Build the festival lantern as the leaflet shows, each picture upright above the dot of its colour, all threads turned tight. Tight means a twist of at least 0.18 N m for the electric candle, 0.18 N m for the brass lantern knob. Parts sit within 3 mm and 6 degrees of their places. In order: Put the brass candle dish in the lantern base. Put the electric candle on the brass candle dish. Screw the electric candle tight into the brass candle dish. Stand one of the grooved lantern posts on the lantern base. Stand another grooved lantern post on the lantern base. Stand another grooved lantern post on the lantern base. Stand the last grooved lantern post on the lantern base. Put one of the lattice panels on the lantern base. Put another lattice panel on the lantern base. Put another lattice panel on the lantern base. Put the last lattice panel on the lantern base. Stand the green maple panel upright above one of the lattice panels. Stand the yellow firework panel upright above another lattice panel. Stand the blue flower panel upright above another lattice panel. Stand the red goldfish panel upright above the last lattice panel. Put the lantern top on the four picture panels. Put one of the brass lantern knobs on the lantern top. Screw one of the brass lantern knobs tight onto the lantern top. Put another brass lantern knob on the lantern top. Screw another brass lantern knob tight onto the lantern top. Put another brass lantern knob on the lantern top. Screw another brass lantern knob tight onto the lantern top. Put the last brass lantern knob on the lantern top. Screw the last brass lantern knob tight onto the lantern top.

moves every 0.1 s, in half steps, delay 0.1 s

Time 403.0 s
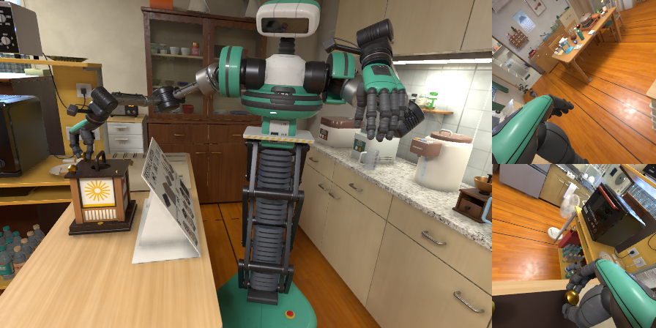C519 R364578474500600500402500519022t515526624i524562626m506564625r490543556l478541551e417537550 L564528394500600500511501599096t515512623i521394624m504394625r487393622l472396602e621530461

R499498498501390494500t499495500i500506500m500505500r500500501l500500501e527510566
R501498497501388494500t500494500i500510500m500507500r500499502l500499503
R501498497501386494500t500496500i500508500r500498506
R501498497503386493500t500499500r500499504l501498505
R502500499504388495500l500500503
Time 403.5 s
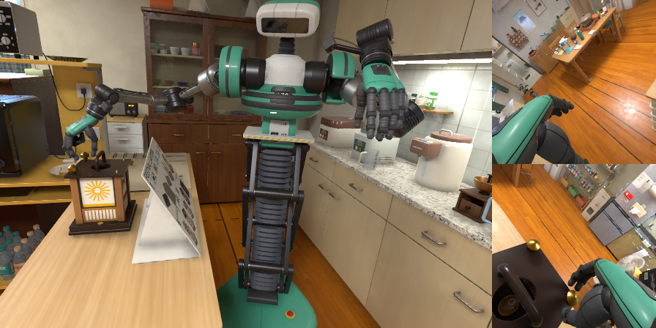C519 R364578474503600506423506436036t515520624i524572626m506572625r490541560l478540554e422538561 L564527394500600499511501599096t515512623i521394624m504394625r487393622l472396602e621530461

R503498498503388498500r500498503l500500503
R505498497503386498500r500498504l500500502
R505498497504386499500
R506498498504388499500r500500502l500500501e462454443
R504498499506390501500r500501501l501500501
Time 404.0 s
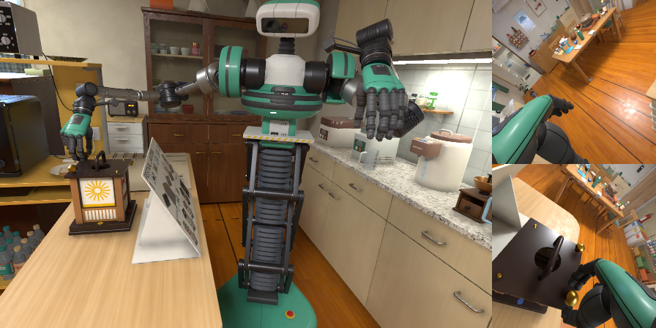C519 R365578474495599512511513402036t515521624i524572626m506572625r490539565l478540558e417532555 L564528394500600499511501599096t515512623i521394624m504394625r487393622l472396602e621530461

R503496501504406502500
R502496503501428502500
R502498503500454500500l500499501
R501498502500474500500t500503500i500496500m500497500
Rt500506500i500494500m500495500
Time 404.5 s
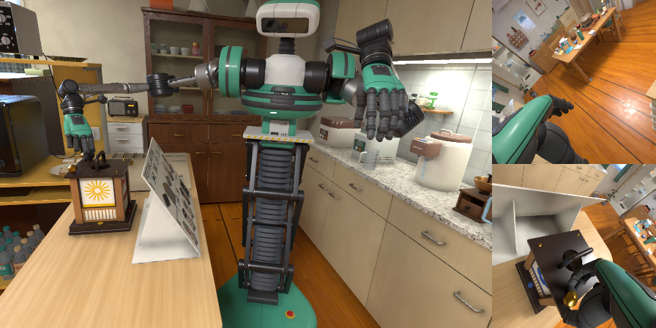C519 R365578474486599509569516429036t515521624i524572626m506572625r490540566l479539559e411522543 L564528394500600499511501599096t515512623i521394624m504394625r487393622l472396602e621530461

Ri500494500
R500500500502500499500t500505500i500494500m500495500
Rt500505500m500495500
R500498500500500500500t500502500i500498500m501500500
Rt501505498i499498499m500500499r500500499l500500499
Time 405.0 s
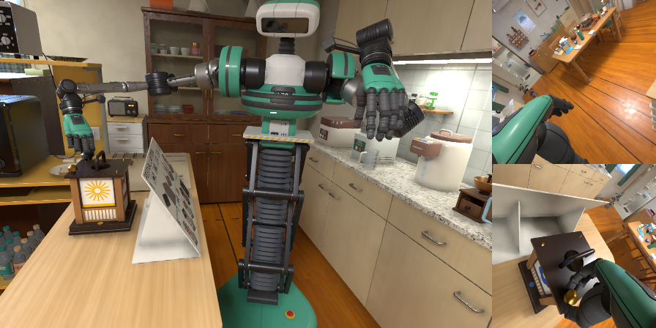C519 R365577474486599510571517431022t515527625i524564626m506565625r490540566l479539560e410521542 L564528394500600499511501599096t515512623i521394624m504394625r487393622l472396602e621530461

Rt501510497i499496498m500498498r500500497l501500497
R500500500500502500500t501510497i499495498m500496498
R502500499500514500500t500506499m500497500r500500497l501501497
R501500497500530500500r500500497l501500497
R499500498500566500500l500500498
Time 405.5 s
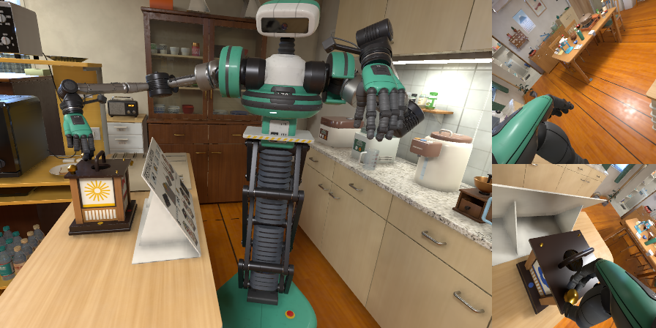C519 R365578474487599510566516427020t515529624i524563625m506565625r490540562l479539556e410522543 L564528394500600499511501599096t515512623i521394624m504394625r487393622l472396602e621530461

R496500498500598500500t501507498r500500497l500500498e523540559
R494500499500614500500t502509498m500498499r500500497l500501498
R494500499501618502500t502510498m500497499l500501498
R494500499501620502500r499501498l500501498
R496500501500618500500t502510497i499495499m500496498
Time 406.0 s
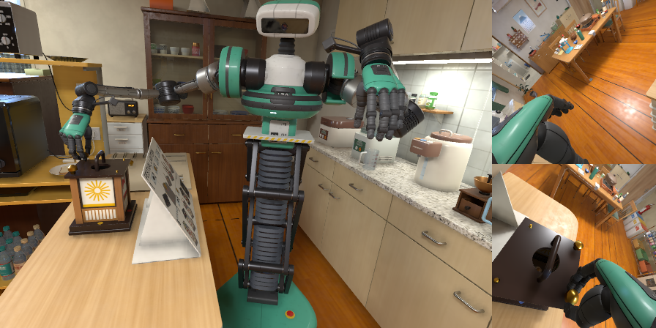C519 R364578474499599516485516402020t514529624i524563625m506565625r491540558l479540553e416530555 L564527394500600499511501599096t515512623i521394624m504394625r487393622l472396602e621530461

R496500501500618500500l500501499
R497500502500618500500r500501499
R497500502501618502500e489490483
R498500504501620502500
R498500504501620502500t503510498m499496499r500501499l500501499
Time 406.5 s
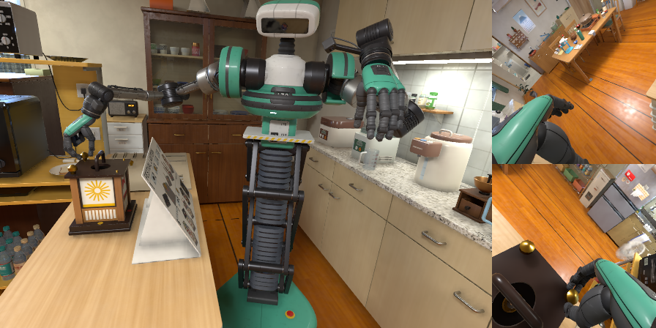C519 R364578474513599506405514473020t514529624i524563625m507565624r490541557l478541551e417531556 L564528394500600499511501599096t515512623i521394624m504394625r487393622l472396602e621530461

R501500504502620499500e474472443
R502500503502618499500
R501500504503610498500e473450434
R501500504502572499500
R499500506502530499500
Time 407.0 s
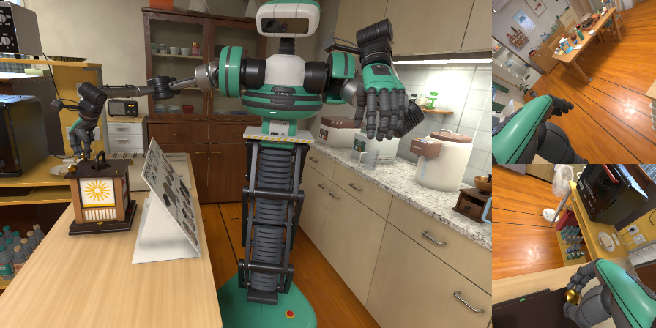C519 R364578474513599492419515557020t515529624i523563625m506564624r490542556l478542551e412525545 L564528394500600499511501599096t515512623i521394624m504394625r487393622l472396602e621530461

R501500504502506499500
hold
R501500502
Rt501508498i500496499m500497499r500501500
R500500500500490500500t500503500i500499500m500499500
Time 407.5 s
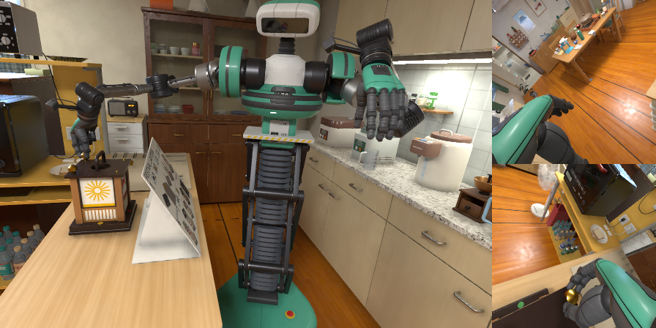C519 R364578475512599492423514562020t515529624i524563625m506564624r490542556l478542551e411523542 L564528394500600499511501599096t515512623i521394624m504394625r487393622l472396602e621530461

R500500500500478500500t500499500i500501500m500501500r500499500
R499500498500460500500t500499500i500501500m500502500r500499500
R499500496500440500500t500498500i500502500m500502500
R499500496500416500500t500498500i500503500m500503500
R501500497499398498500t500495500i500507500m500506500r500500501l500499501e522528555
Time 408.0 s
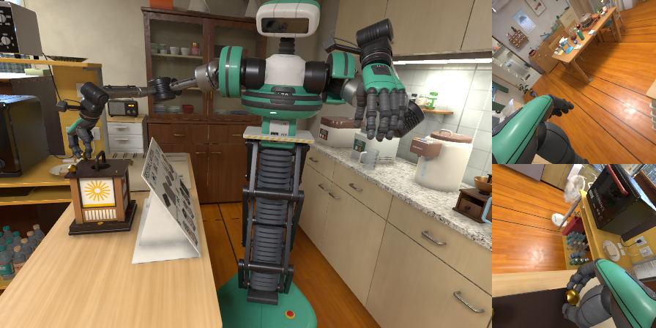C519 R364578474514599497406514532024t515527624i524565625m506566625r490542556l478542550e412526546 L564528394500600499511501599096t515512623i521394624m504394625r487393622l472396602e621530461

R501498497500390500500r500499504l501497503
R501498497498388501500l500499504
R502498496498388501500i500502500r500499507l501498504e517512537
R503500498500388500500l500499505
R505500497500388500500t500499500r500500504
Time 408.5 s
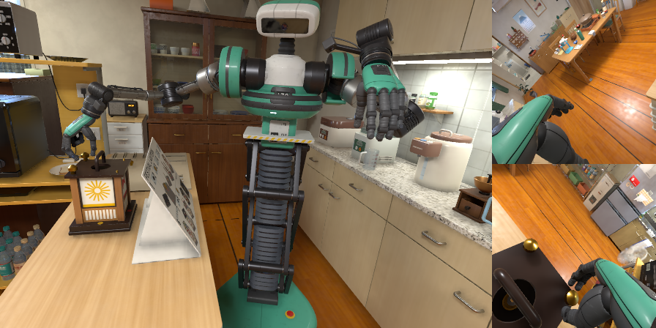C519 R364578474510599512421515441035t515522624i524572625m506572625r490540562l479539555e417532558 L564528394500600499511501599096t515512623i521394624m504394625r487393622l472396602e621530461

R505500497499388498500r500500502l500501503
R505498497498386497500r500500502l501500502
R504498499498386497500
R504498499497386499500e476470456
R506498501497390499500
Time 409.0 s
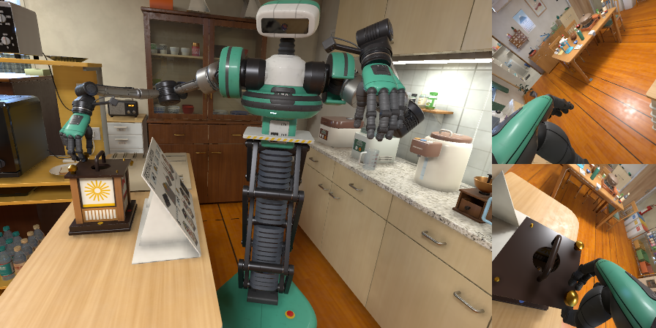C519 R365578474496599516506516402036t515521624i524572625m506572625r490540566l479539560e416530555 L564527394500600499511501599096t515512623i521394624m504394625r487393622l472396602e621530460

R504498502499406498500
R501498502499428498500
R501498502500454500500
R501498502500474500500t500503500i500497500m500498501
Rt500505500i500495500m500493501
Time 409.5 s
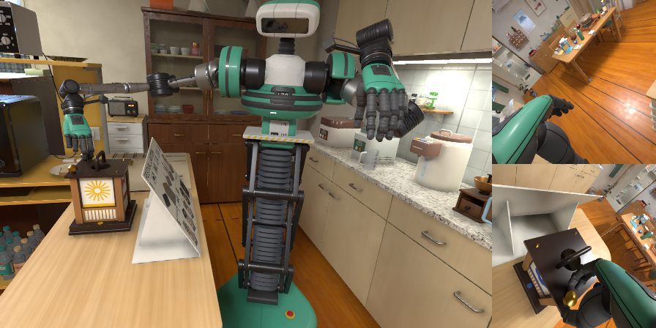C519 R365578474487599510565516426036t515521624i524572625m506572625r490540566l479539560e411522544 L564528394500600499511501599096t515512623i521394624m504394625r487393622l472396602e621530461

Rt500505500i500495500m500496500
Rt500504500i500495500m500494500
Rt500504500i500495500m501496500
Rt500504500
Rt500502499i500499499m500499499
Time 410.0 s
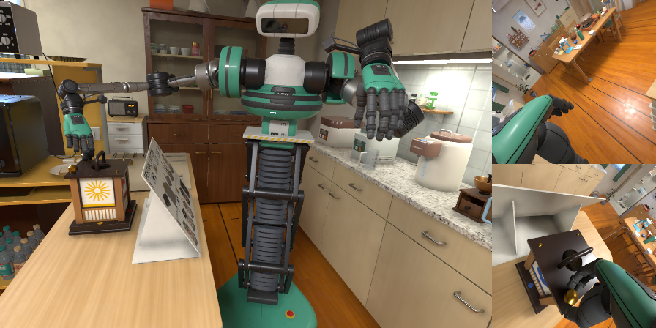C519 R365578474487599510567516427022t515527625i524564626m506564626r490540566l479539560e410521543 L564528394500600499511501599096t515512623i521394624m504394625r487393622l472396602e621530461

Rt500506498i499498499m500498498r500500498l500500499
Rt501510497i499496499m499496498r500500497l500500497
Rt501511497m500495498l501500497
R500498500500502500500i499495499r500500497
R502498499500512500500r500500497l501501497
R501500497500530500500
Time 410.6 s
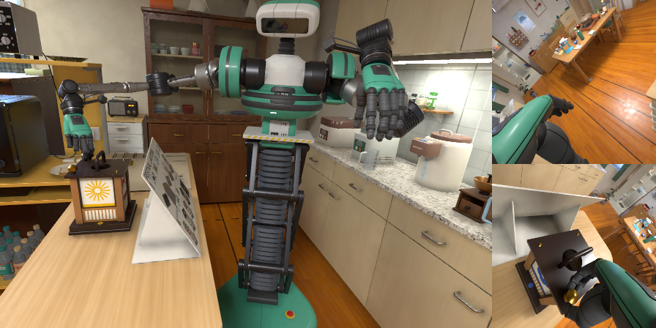C519 R365578474487599510566516427020t515529624i523564625m506564625r491540562l480539556e410521543 L564528394500600499511501599096t515512623i521394624m504394625r487393622l472396602e621530461

R499500498501566502500r500500497l500500498e514528543
R496500498501598502500t501506499i500497499m500496499r499500497l500500498
R496498501500616500500t501507499l500500498
R494498499498618501500t501508498i500496499r500501498
R494500499500618500500t501510498m499495499l500501499
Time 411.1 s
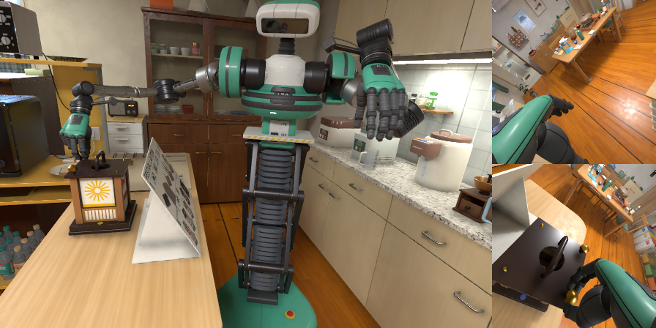C519 R365578474497599516500516401020t515528624i524563625m507564625r490540558l479540553e415528554 L564528394500600499511501599096t515512623i521394624m504394625r487393622l472396602e621530461

R494500499500618500500t502511497m499495498r500501499l500501499
R496500501501618502500i499495499m499494498r499501499
R497500502501618502500l500501499e495492496
R498500504501620502500r500501499
R498500504500620500500
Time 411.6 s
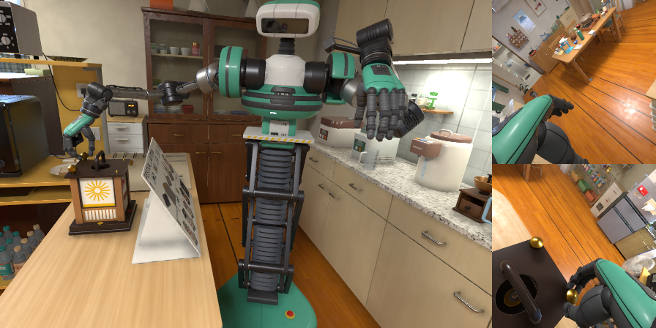C519 R364578474511599510415515449020t515529624i524563625m506564625r490541557l478541551e418531559 L564528394500600499511501599096t515512623i521394624m504394625r487393622l472396602e621530461

R498500504500620500500e476474453
R499500506502618499500r500501499
R501500504503618498500
R503500505503612498500e472444430
R501498504503574501500
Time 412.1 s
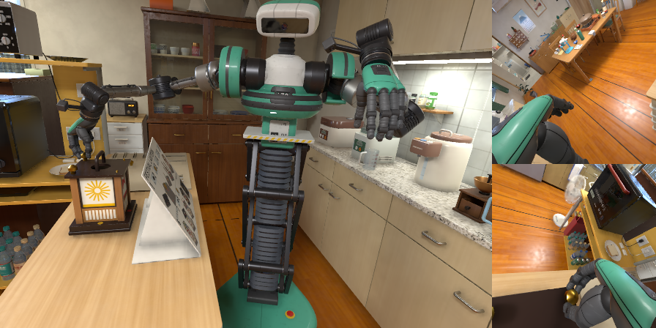C519 R364578474513599492418515555019t515529624i524563625m506563625r490543556l478542551e411522544 L564528394500600499511501599096t515512623i521394624m504394625r487393622l472396602e621530461

hold
Rt502510498m500495499
R501500504501500497500t502508499i499497499m500496499
Rt501506499m500497499
R500500500500490500500t500502500i500499500m500499500
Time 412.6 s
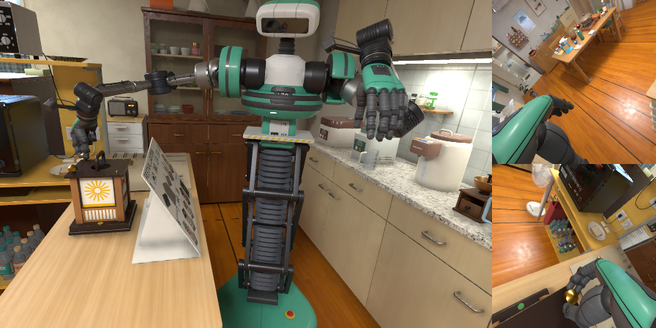C519 R364578475512599491426515566020t515528624i524563625m506563625r490543556l478542551e410519541 L564528394500600499511501599096t515512623i521394624m504394625r487393622l472396602e621530461

R499500498500478500500t500500499i500501500m500501500
R499500498500460500500t500499500i500501500m500502500
R499500498500440500500t500499500i500502500m500503500
R501500497500416500500t500498500i500503500m500503500
R499500496500398500500t500495500i500507500m500506500r500499501l500499501
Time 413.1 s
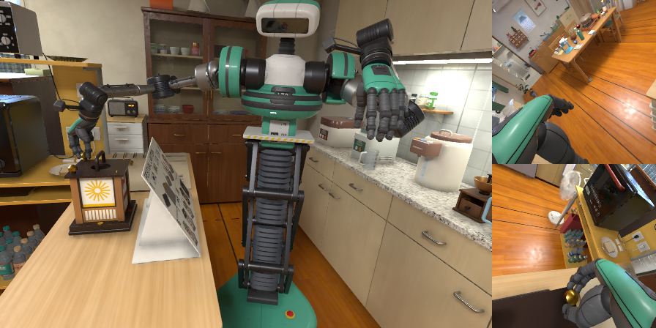C519 R364578474514599496408515537024t515526625i524565625m506566625r490543556l478542551e411524546 L564528394500600499511501599096t515512623i521394624m504394625r487393622l472396602e621530461

R501498497500390500500i500507500m500506500r500497503l501498503e525528555
R502498496498388501500t500497500r500498506l500498505
R502498496498388501500
R502500496498388501500r500500503e512504528
R504500495500386500500r500500502l501500502
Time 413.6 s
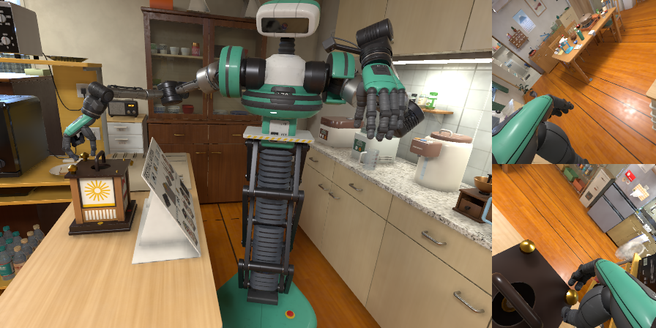C519 R364578474509599512424515437036t515522624i524572625m506572626r490540562l478539556e417530559 L564528394500600499511501599096t515512623i521394624m504394625r487393622l472396602e621530461

R505500497499386498500r500500502
R505498497499388498500r500500502l501500502
R506498498499388498500r500500502l500500502
R506500498499388498500r500500502
R506498501499390498500r500500502
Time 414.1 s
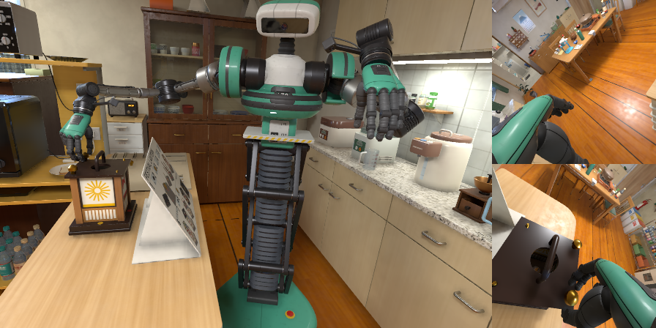C519 R365578474494599516511517402036t515521624i524572625m506572626r490540565l479539559e415528554 L564527394500600499511501599096t515512623i521394624m504394625r487393622l472396602e621530461

R504498502499406498500l500500501e476462449
R503498501499426498500
R501498502499452498500
R501498502500474500500t500503500i500497500m501497500
R501498502500490500500t500505500i500495500m501495500
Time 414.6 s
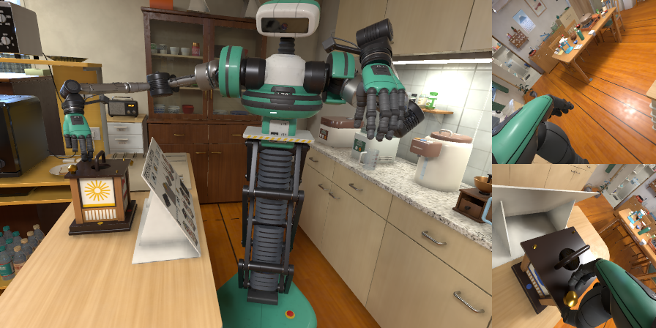C519 R365578474487599511562516424035t515522624i524572625m506572626r490540566l478539560e411521545 L564528394500600499511501599096t515512623i521394624m504394625r487393622l472396602e621530461

Rt500505500i500495500m500495500
Rt500505500i500495500m500494500
Rt500505500i500495500m500495500
Rt500505500
Rt500503499i500499499m500499499r500500499
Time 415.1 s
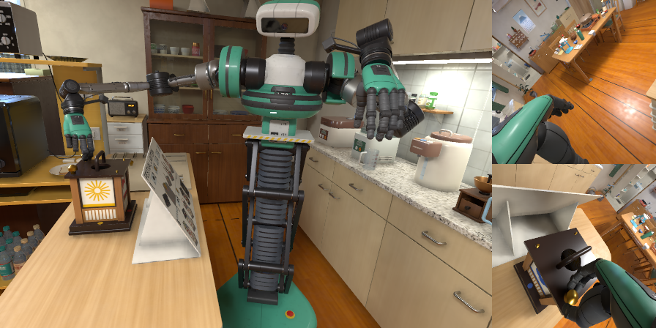C519 R365578474487599511563516424022t515527625i524564626m507565626r490540566l478539560e410521544 L564528394500600499511501599096t515512623i521394624m504394625r487393622l472396602e621530461

R500500500t500508498i499498499m500497498r500500497l501500498
R500500500500502500500t501511497i499497499m499495498
R500500500500514500500r500500497l501500497
R499500498500532500500i500496499m500494498r500500497
R499500498500562500500t500507498m500495498l501500497
R496500498500592500500r500500497
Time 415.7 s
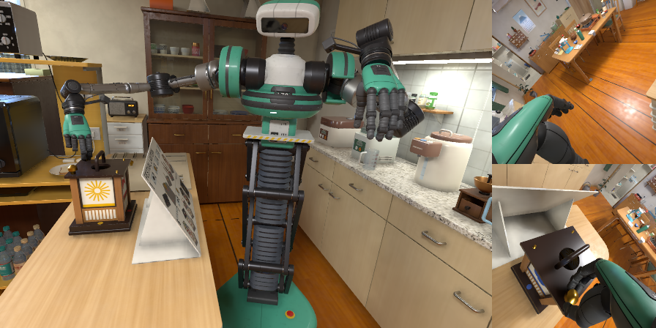C519 R365578474488599512555516418020t515529624i524564625m506564625r490540562l479539557e411523546 L564528394500600499511501599096t515512623i521394624m504394625r487393622l472396602e621530461

R494500499500608500500t501508498l500500498e524530558
R494500499501612502500t501510498r500500497l500500498
R496500501501612502500t502511497m500494498l500500498
R497500499498612501500i499496499r499501498l500501498
R497500499498612501500t502511497
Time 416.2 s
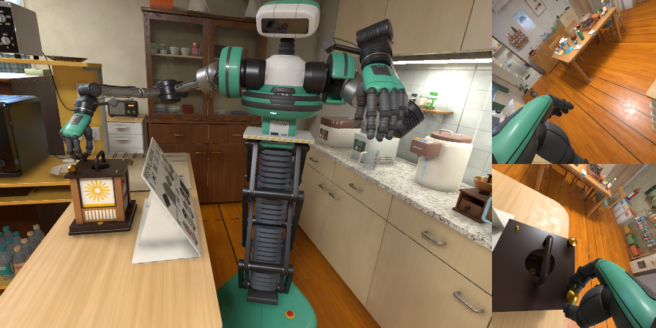C519 R364578474501599516470516406020t515529624i524563625m506564625r491540558l479539553e417529558 L564528394500600499511501599096t515512623i521394624m504394625r487393622l472396602e621530460

R497500502500610500500
R497500502500610500500r500501499l500501499e488486482
R497500502500612500500
R498500504502612499500
R499500506502612499500r500502499l500501499e473468446
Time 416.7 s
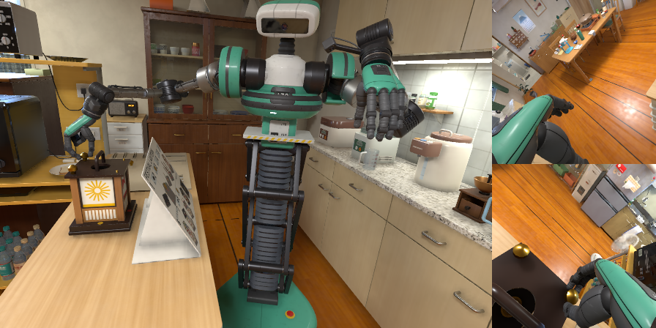C519 R364578474513599506405514471020t515529624i524563625m506564625r490541557l478541551e416529557 L564527394500600499511501599096t515512623i521394624m504394625r487393622l472396602e621530461

R501500504502612499500
R502500506502606499500
R501500504502568499500
R499500503503528498500
Rt501509498i499497499m500495498
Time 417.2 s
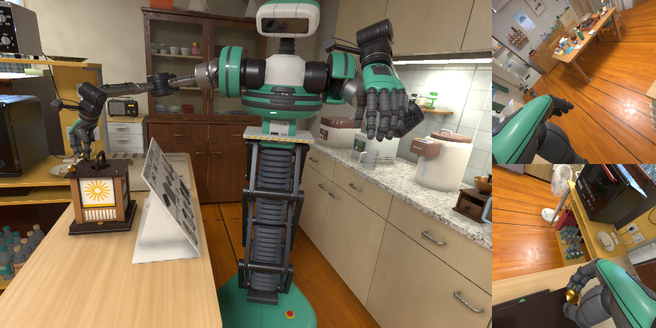C519 R364578474513599492417515554020t515529624i524563625m506564625r490543556l478542551e410521544 L564528394500600499511501599096t515512623i521394624m504394625r487393622l472396602e621530461

Rt501507499m500496499
R499500503500500500500
Rt501508498i500498500l500500501
R501500502500496500500t501504499i500499500m500498499
R500500500500486500500t500501500i500500499m500500499l500500499
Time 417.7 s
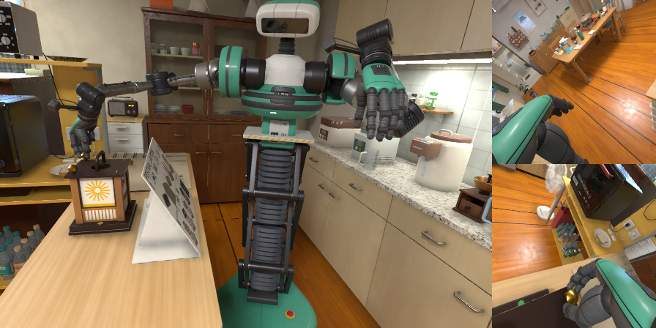C519 R364578475513599493419515556020t515528625i524563625m506564625r490543556l478542551e410520543 L564528394500600499511501599096t515512623i521394624m504394625r487393622l472396602e621530461

R499500498500468500500t500499500i500501500m500501500l500500499
R499500498500448500500t500498500i500502500m500502500
R501500497500428500500i500502500m500503500e516526542
R501498497500408500500t500497500i500503500m500503500
R499498496500394500500t500495500i500506500m500506500r500498504l500500501
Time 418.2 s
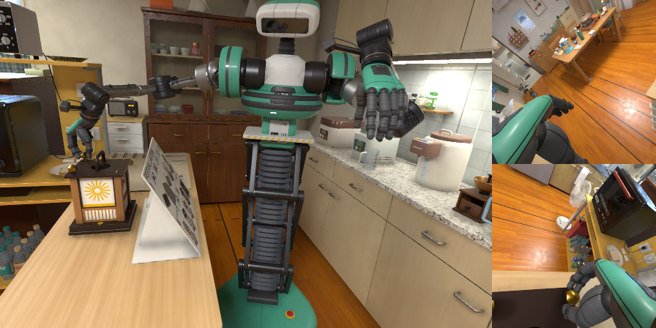C519 R364578474515599498404515525025t515526625i524565625m506566625r490543556l478542550e412525549 L564528394500600499511501599096t515512623i521394624m504394625r487393622l472396602e621530461

R502500496498388501500r500499504l501498505e522524548
R502500496498386501500i500504500r500498507l502497505
R503500498498388501500l501499504
R504498495499388498500r500500503l500500502
R505500497499388498500r500500502l500500502
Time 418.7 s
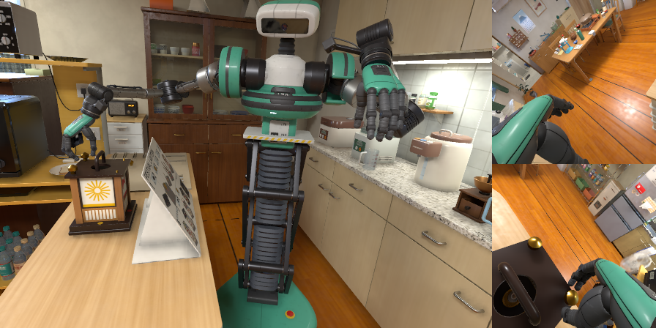C519 R364578474508599514432515428036t515521625i524572625m506572625r490541563l479540556e417530560 L564527394500600499511501599096t515512623i521394624m504394625r487393622l472396602e621530461

R505498497499386498500r500500502e489490481
R506498498499388498500l500500502
R504498499499388498500r500500502l500500502
R506500501499386498500e473464446
R504498502499396498500
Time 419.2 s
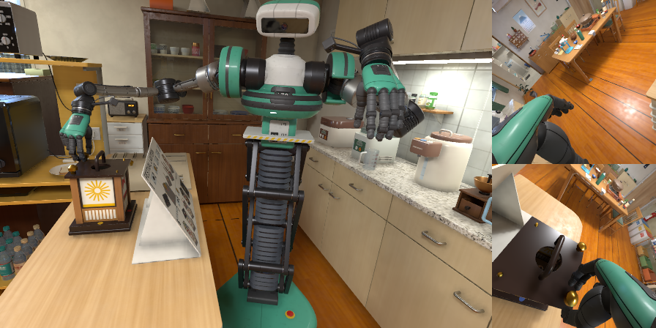C519 R365578474494599516513517402036t515521625i524572625m506572625r490541565l478539558e414527554 L564527394500600499511501599096t515512623i521394624m504394625r487393622l472396602e621530461

R503498501499416498500l501500501
R501496502499442498500
R501498502500464500500
R499498503500482500500t500506500i500496501m500495501
Ri500491501m500495501
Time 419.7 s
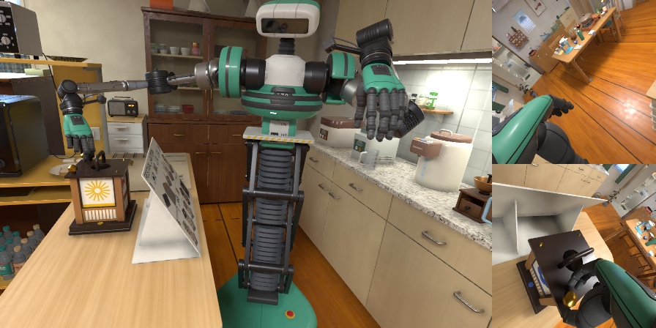C519 R365578474486599510570517431036t515521625i524572625m506572625r490541566l479539560e410519542 L564528394500600499511501599096t515512623i521394624m504394625r487393622l472396602e621530460

Ri500496500m500495500
Rt500505500i500495500m500494500
Rt500501499m500498499
Rt500505499i499496499m500498499r500500499l500500499
Rt501509497i499495498m500497498r500500497l500500497
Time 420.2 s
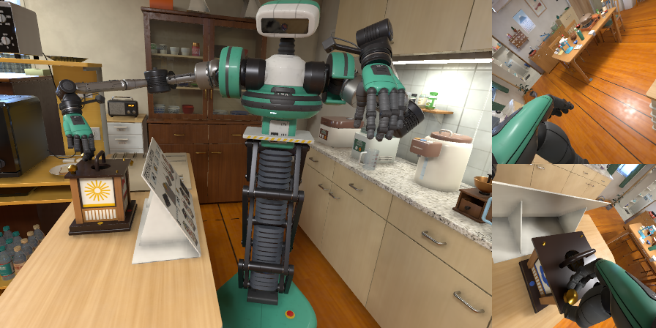C519 R365578474486599509572517433022t515527624i524564626m506565625r490541566l479539559e409518542 L564528394500600499511501599096t515512623i521394624m504394625r487393622l472396602e621530461

hold
R502500499500508500500r500500497l501500497
R502500499500520500500t501508498i499494499m500496499r500500497l501500498
R502500499500548500500l500500498
R499500498500582500500r500500497l500500498e521540556
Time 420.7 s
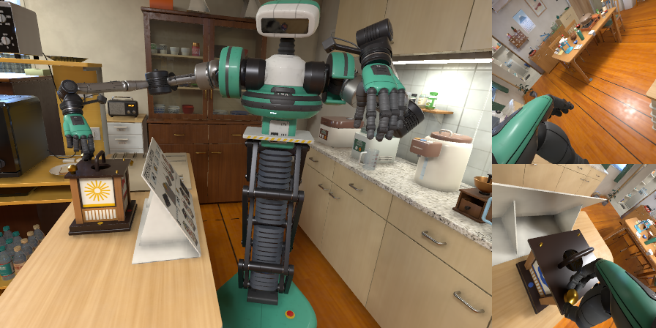C519 R365578474487599510565516426020t515528624i524563625m507564625r490541562l479539555e410519543 L564528394500600499511501599096t515512623i521394624m504394625r487393622l472396602e621530461

R494500499500608500500
R493500500501618502500t501511498r499500497l500501498
R494500499501620502500l500501498
R494500499500618500500r500501497
R496500501498618501500t502510497m499496498r500501498l500501498e511502527
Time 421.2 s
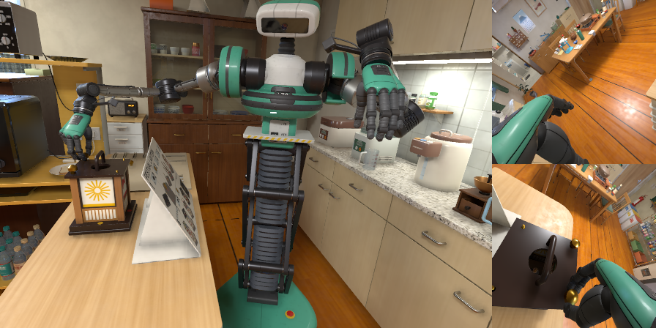C519 R364578474502599516467516407020t514529624i524563626m507564625r490541558l479540552e417529558 L564528394500600499511501599096t515512623i521394624m504394625r487393622l472396602e621530461

R496500501498618501500
R497500502500618500500
R497500502500620500500t502510498r500502499
R498500504503620501500e478478460
R498500504502620499500
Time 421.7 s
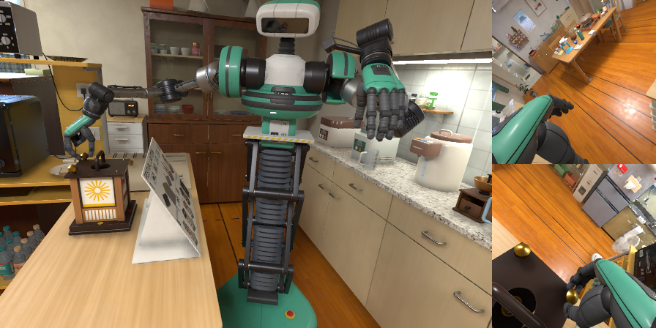C519 R364578474513599506405515471020t515529624i524563626m506564624r490542556l478541551e416528558 L564528394500600499511501599096t515512623i521394624m504394625r487393622l472396602e621530461

R499500506502618499500e471458438
R499500506502618499500
R500500507503594501500
R499498506503550501500
Rt502509498m500497500
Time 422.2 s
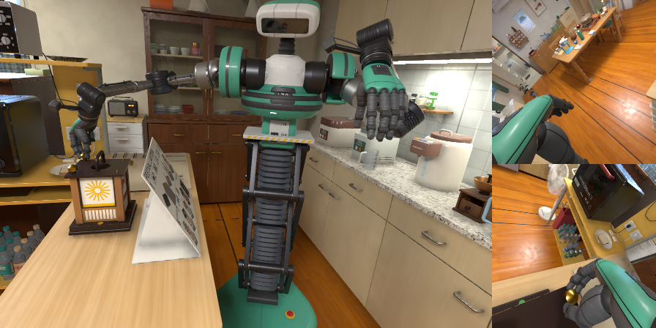C519 R364578474512599492420514559020t515528624i524563626m506564624r490543556l478541551e410519544 L564528394500600499511501599096t515512623i521394624m504394625r487393622l472396602e621530461

Rt502507498i499496499m500498500
hold
R500500500500496500500t501504499i500498499m500499499
R500500500500486500500t500501500i501500500m500500499
R499500498500468500500t500499500i500501500m500501500
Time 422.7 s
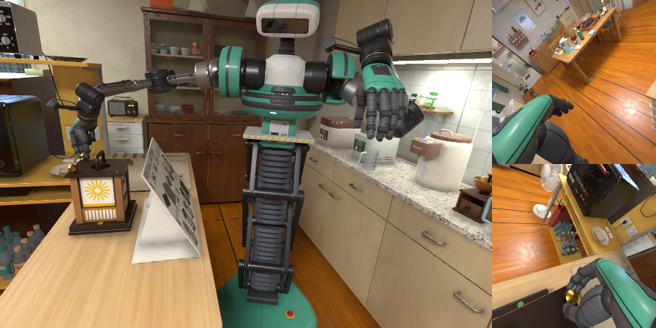C519 R364578475513599493420514559021t515528624i524563625m506564625r490543556l478541551e410518543 L564528394500600499511501599096t515512623i521394624m504394625r487393622l472396602e621530461

R499500498499450498500t499499500i500502500m500502500
R501500497499428498500t499498500i499503500m500503500e517530547
R501500497500406500500t499498500i500503500m500503500
R501498497498392501500t500495500i500507500m500506501r500498504l500500502
R502498496498388501500r500499504l500499503e524528551
